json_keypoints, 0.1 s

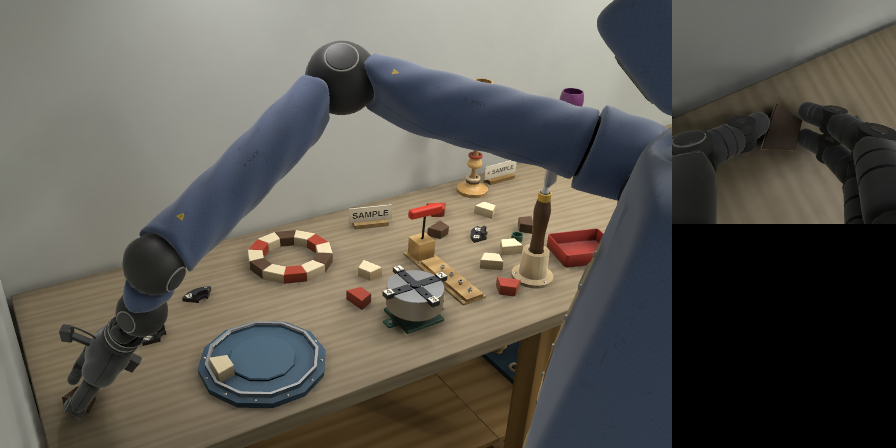R 885 326 853, 59 13 -79, 44 -88 18, 28, tips 0 -26 177, 15 24 178, -15 25 178. Base. Camera 5 887 1717, 46 -74 -49, -85 -53 0
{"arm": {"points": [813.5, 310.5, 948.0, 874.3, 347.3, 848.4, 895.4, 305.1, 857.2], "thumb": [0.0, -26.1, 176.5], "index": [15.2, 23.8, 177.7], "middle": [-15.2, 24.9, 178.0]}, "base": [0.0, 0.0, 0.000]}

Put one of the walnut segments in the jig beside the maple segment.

{"arm": {"points": [813.2, 310.6, 956.6, 878.1, 339.0, 858.5, 891.0, 312.5, 864.0], "thumb": [0.0, -18.1, 174.5], "index": [15.2, 20.3, 176.6], "middle": [-15.2, 18.3, 176.1]}}
